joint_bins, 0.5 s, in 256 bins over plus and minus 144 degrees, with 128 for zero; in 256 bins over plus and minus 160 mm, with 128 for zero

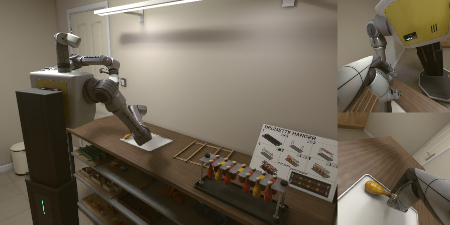R joints 29 19 -31 98 48 -76 -29, 619 -61 48, 8 -2 -100, 30 95 0, 7, tips 16 33 134, 17 64 136, 7 48 70, -11 45 61. L joints 97 40 -66 122 132 -64 -44, 373 -67 389, 0 0 -100, 79 61 0, 35, tips 14 -25 134, 25 -77 136, 7 -76 135, -11 -44 71. Torso joints 874. Base. Camera -832 -964 691, 89 36 -27, 38 -92 2

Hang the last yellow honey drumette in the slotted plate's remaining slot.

122 128 122 140 104 133 129 0 128 128 128 128 128 128 128 129 127 127 129 127 128 128 128 128 128 128 128 86 128 128 128 128 128 128 128 128 128 128 128 128 128 128 128 128
